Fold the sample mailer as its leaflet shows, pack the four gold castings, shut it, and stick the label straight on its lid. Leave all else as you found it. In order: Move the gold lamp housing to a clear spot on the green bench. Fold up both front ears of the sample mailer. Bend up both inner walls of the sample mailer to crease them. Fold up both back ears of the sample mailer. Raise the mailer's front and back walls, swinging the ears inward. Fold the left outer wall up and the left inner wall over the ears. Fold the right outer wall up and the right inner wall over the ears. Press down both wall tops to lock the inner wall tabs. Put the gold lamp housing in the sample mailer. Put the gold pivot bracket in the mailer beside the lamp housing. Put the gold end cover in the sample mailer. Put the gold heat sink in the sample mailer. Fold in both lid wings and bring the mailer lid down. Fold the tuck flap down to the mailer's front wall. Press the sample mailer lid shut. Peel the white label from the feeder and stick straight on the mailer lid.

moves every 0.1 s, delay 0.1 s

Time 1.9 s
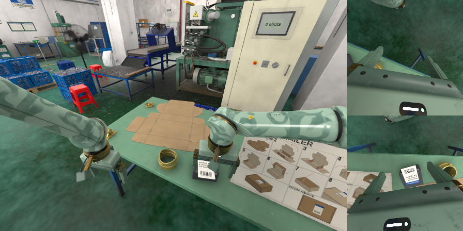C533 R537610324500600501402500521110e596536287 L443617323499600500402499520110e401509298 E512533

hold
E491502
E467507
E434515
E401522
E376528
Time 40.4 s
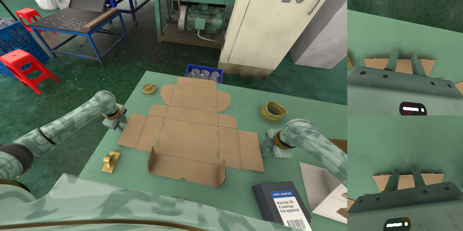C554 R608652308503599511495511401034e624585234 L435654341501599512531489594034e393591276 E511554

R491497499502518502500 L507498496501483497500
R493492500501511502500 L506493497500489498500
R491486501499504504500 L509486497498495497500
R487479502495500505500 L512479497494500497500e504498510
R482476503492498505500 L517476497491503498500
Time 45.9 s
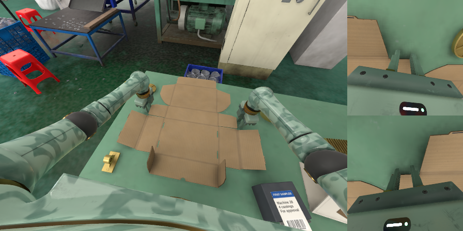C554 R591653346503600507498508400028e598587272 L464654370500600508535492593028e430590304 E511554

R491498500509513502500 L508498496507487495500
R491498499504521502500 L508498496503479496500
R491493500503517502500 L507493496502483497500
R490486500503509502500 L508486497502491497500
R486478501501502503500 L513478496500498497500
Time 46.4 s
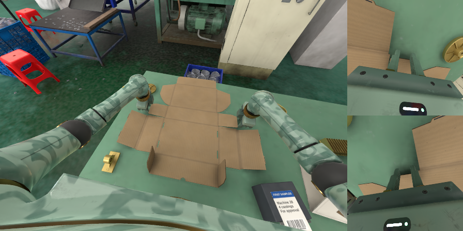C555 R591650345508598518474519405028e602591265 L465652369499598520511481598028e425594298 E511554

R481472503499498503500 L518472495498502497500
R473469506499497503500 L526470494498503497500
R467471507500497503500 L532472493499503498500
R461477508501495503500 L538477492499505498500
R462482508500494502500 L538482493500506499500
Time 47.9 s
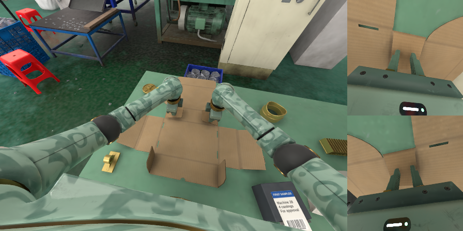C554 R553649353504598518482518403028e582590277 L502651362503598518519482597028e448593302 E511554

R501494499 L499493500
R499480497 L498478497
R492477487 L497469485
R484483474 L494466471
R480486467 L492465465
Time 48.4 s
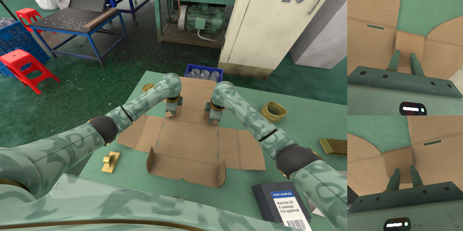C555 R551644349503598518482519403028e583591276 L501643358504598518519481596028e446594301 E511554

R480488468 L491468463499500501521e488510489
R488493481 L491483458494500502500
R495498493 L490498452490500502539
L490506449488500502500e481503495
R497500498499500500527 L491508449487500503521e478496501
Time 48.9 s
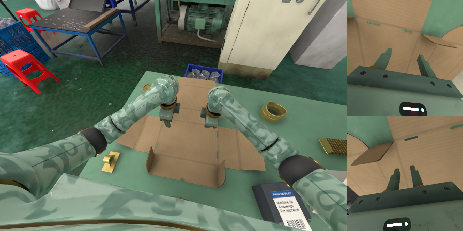C554 R544640339504598518482519404028e585595271 L497633335502599510519490598069e438600295 E511554

R481504490496500501500 L490509450487500503500e477491505
R464510481493500501540 L490510450487500503520e478492504
R456513477492500501528 L490512450487500503500
R455513476492500502530 L490514451487500502500
R456512476492500502500 L492514458491500501500
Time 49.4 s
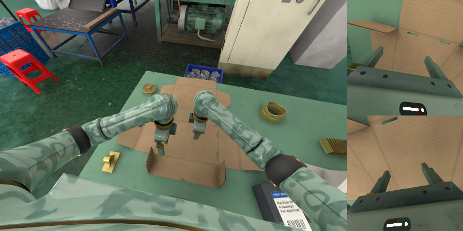C555 R529644331502600508481509402098e577597272 L492638309497599488518512598110e427597295 E511554

R459512478493500501500 L493513467
R474514486496500501500 L493513471e492511480
R490516495 L492513474e491511479
R500515499 L489509485e488506485
R501511500 L484504498e485500492
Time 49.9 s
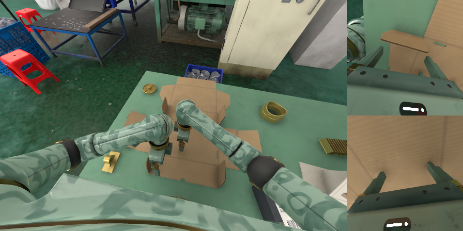C554 R515653324500600500481500402110e565599272 L488646293497598483518517597110e421602286 E511554

R500506500 L475502505e478496492
L471502506e475494490
L480502504
hold
hold
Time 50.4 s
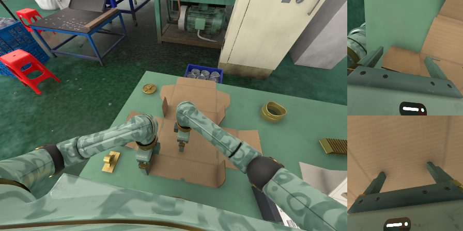C554 R515654324500600500481500402109e565599272 L477647295497598483518517597110e411601281 E511554

hold
R500505500 L499500503500500500490
R500506500 L499499506
R500507500 L500493508
L501487510
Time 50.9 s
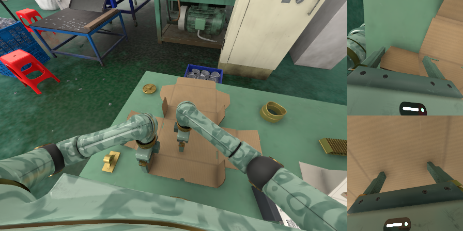C554 R515654324500600500481500402109e565599272 L477646296497598483518518597100e410601282 E511554

L502484512
L502483515
L503482518500501500500
L504482521
L504483525503500500500e507491516
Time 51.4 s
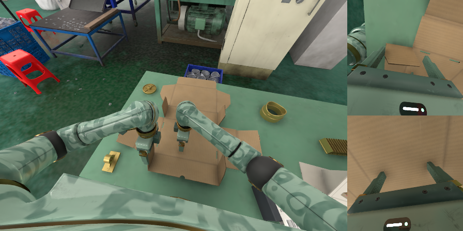C554 R515654324500600500481500402109e565599272 L478638303497598482519518597101e411596290 E511554

L505484528505500500500e507493512
L506486532507500499500e508494511
L507489536508499498500e509497509
L507494538508499499500e511501506
L506500537508500499500
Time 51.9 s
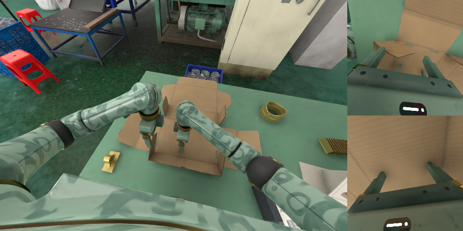C554 R515654324500600500481500402109e565599272 L481630319499600491519509598101e415591297 E511554

L506506535507500499500
L506507532505500499500
L505491524505500499500
L504473517506500499500e502488512
L504473517505500499500e504488512
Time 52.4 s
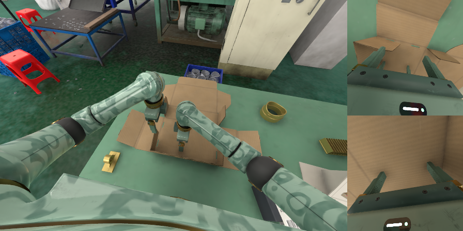C554 R515654324500600500481500402109e565599272 L484628334500600501519499598100e422592300 E511554

L505483523504500499500e509493510
L507492534504500499500e517497508
L509496542504500499500e524499508
L509499546504500499500e528498508
L509503545504500499500
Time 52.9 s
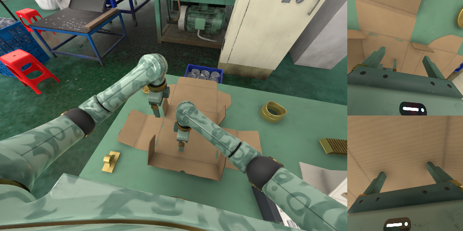C554 R515654324500600500481500402109e565599272 L487622351502600508519492598100e429588305 E511554

L507508537505499499500
L505515527505499499500
L503525518505500499500
L502534511505500499500
L501535506
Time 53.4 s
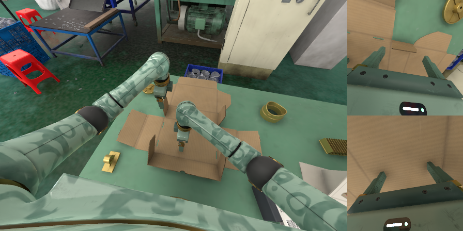C554 R515654324500600500481500402109e565599272 L490630366503599515519485597100e439588307 E511554

L501532502
L500530500
L500528499
L500517499
L500506500
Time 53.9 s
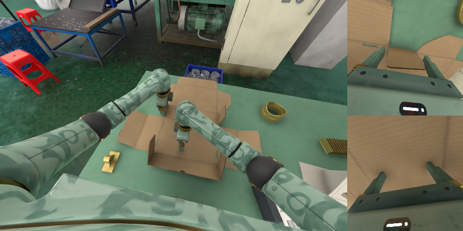C554 R515654324500600500481500402109e565599272 L490646367503599516518483597100e441592304 E511554

hold
hold
L501500499500501500500
L501499497500502500500
L500493495
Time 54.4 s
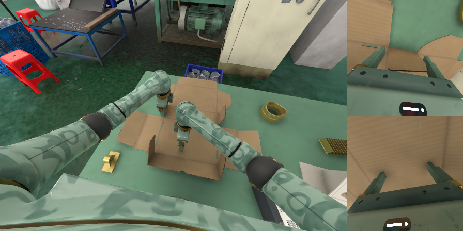C554 R515654324500600500481500402109e565599272 L490647367503599517519483597100e441592304 E511554

L498487492
L497484489
L497483486
L496483483
R501507498 L496485480
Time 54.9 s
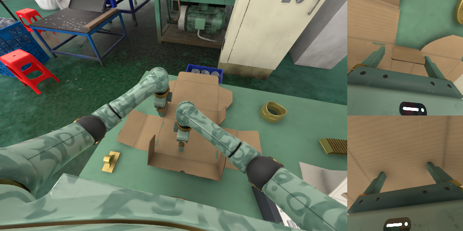C554 R515654324500600500481500402109e565599272 L489639362504598518520482596101e437593302 E511554

L495486477496500501500
L494486473492500502500
L493489469490501502500
L493494464488501503500
L493499462487500503500
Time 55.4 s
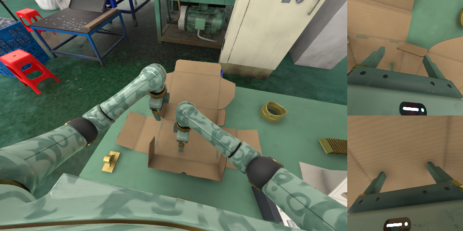C554 R515654324500600500482500402109e565599272 L486630349502599511521489597101e430594301 E511554

L493504464486502503500
L489510469488511502500
R503503500499501500487 L486514475490520501500e484499495
R507486497498501500500 L487517481492521501500e486502493
R511466493496501501484 L490518486494517501500
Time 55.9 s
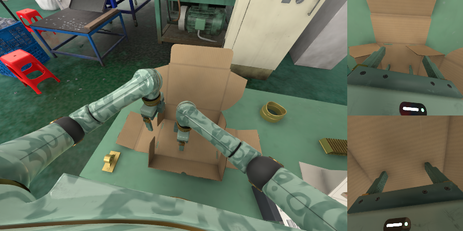C554 R516654324500600499482499402096e565599273 L481629334500600498539502592099e422592300 E511554

R512455492496501501500 L495516491494511501500
R512458491495500500486 L498514497
R513467487495500500500
R515474481495500501486e531483510 L499512500495500502500
R517480473494500501500
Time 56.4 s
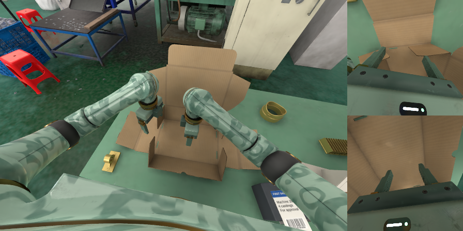C554 R521633317498600493481493402056e574596275 L479630331500600497550502587098e418592298 E511554

R519485468494501500487
R521488462494501500500
R523489458494500501486
R524489457495500501500e535492485
R523491459494500501486e532493483
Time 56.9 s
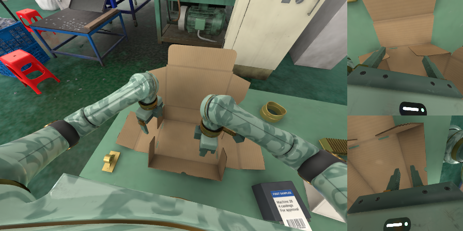C554 R532626297496599485480485403028e594589274 L479630331500600497550502587098e418592298 E511554

R524495465494500501500e529494481
R526499472494500500486e528496478
R531504478494500500500
R532508484495500501500
R521507492
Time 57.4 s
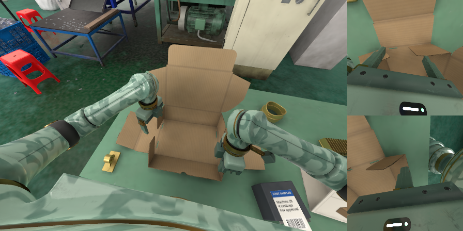C554 R546625280495597477480476405000e610587262 L479630331500600497550502587098e418593298 E511554

R508503499
R501500502499500499500
R500500502
hold
hold
hold
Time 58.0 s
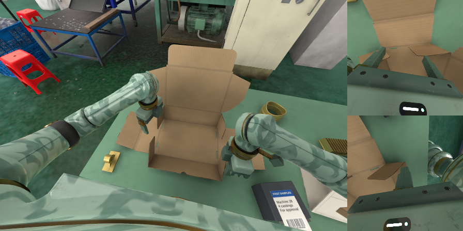C554 R550626279495597475480475405000e614586257 L479630331500600497550502587098e418593298 E511554

R500501503
R500501504
R500501504
hold
hold
R500501501
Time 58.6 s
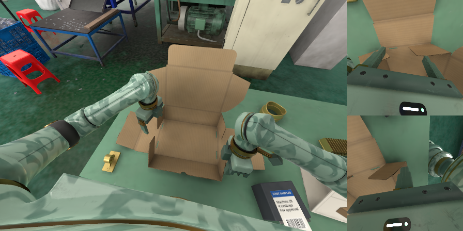C554 R550626279495597475480475405000e613587258 L479630331500600497550502587098e418593298 E511554

R502506500499499500500
R503510501498497501500
R504504511500498500500
R504497522504499499500e497499506
R505495530506500499500e495500508
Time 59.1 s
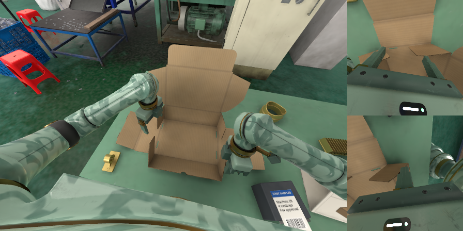C554 R551628282496597475483475405000e613588257 L479630331500600497550502587098e418593298 E511554

R506498534507500499500e494501507 L499512500
R506503535507500499500e492504505 L499512495495498502500
R506507533507500498500e490508503 L499512490495497502500
R505510528506500499500 L498512489
R504512524504500499500 L498510490496497502491
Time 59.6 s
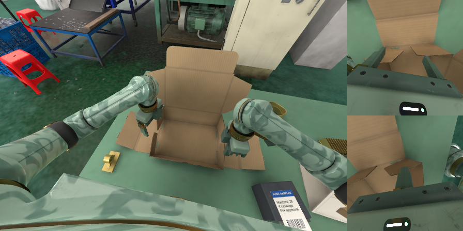C554 R554628298498599487483487402000e610588260 L479631328500600496548503588099e417593297 E511554

R503513520 L502508495496490502500
R502512515 L507505499497483502490
R501508508 L509504502498480502500
L509504502499480501500e509500503
L506507502502487500500e506506496
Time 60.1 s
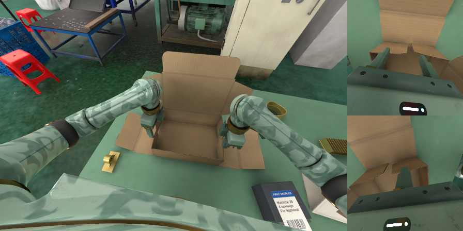C554 R555632306498599489483489402000e605592261 L482632326499600495526505597078e418592298 E511554

L501509501504495500500e501509491
L499508501503499500500
hold
hold
R500498499500500500520
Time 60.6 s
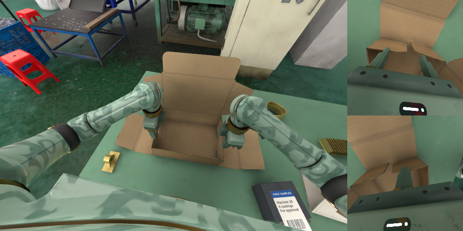C554 R556632306498599490483490402000e605592260 L482633326500600501518499598079e419594296 E511554

R500494501500501500540
R502494509502502500540
R503497518505502499540
R504498523507502499539e492505502
R504499522507503499500e491507501
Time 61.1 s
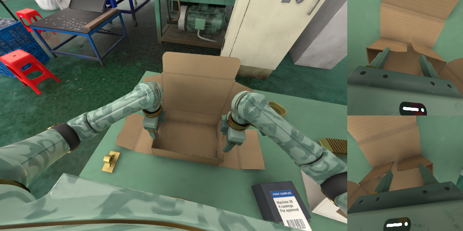C554 R557630311499600495480495402079e605591262 L482633326500600501518499598079e419594296 E511554

R502503513504502499500
R500507505
R500508501
R500507500500500500494
R500507500
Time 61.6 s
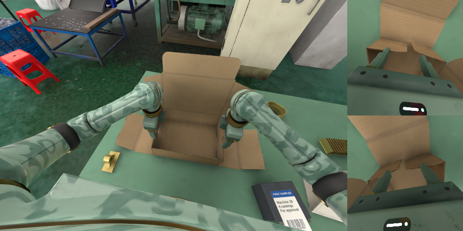C554 R557632316500600501478500402078e602594262 L482633326500600501518499598079e419594296 E511554

R500507501
hold
hold
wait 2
L499493501502512498500
R501507500 L496483502503524496497
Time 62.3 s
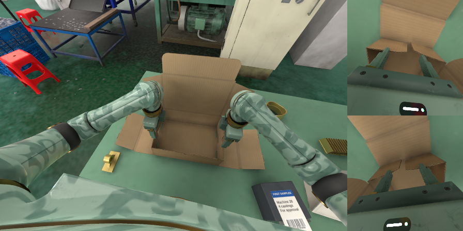C554 R557632316500600501478501402072e602594261 L482633326500600500520500598079e419594297 E511554

R501507500 L489483503504529495500
L482490504504530496500e482502486
L471497505503530496500e477505479
L462501507503529496500e471503474
L457503507504529496500e469500472
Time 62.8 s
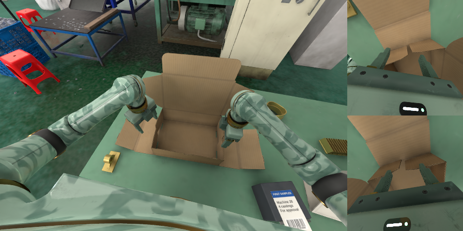C554 R557632316500600501478501402072e602594261 L472627328510599503567491573076e410594291 E511554

L455505507504530496497e470498471
L456507506503530497500e475498472
L458509506503530497500e480498475
L464512505504529496500e487501478
L472516504504529496497e494505482
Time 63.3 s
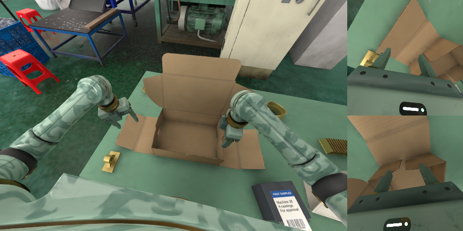C554 R557632316500600501478501402072e602594261 L449631331520598501594480526073e395593276 E511554

L482522503504530497500e504509487
L490528502503528497500e510513490
L500529500502517498500e514514492
L507526500501506500500e515514494
L510525499
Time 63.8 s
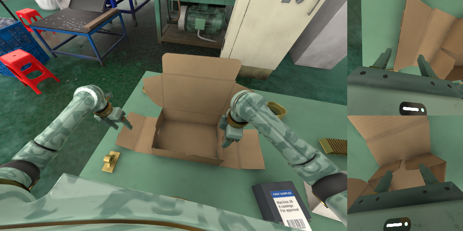C554 R557632316500600501478501402072e602594261 L443644331526596496595474484070e397599269 E511554

L510521499500500501496
L511503499
L512484499501500500490
L514476498
L518476497500500500486e500496511
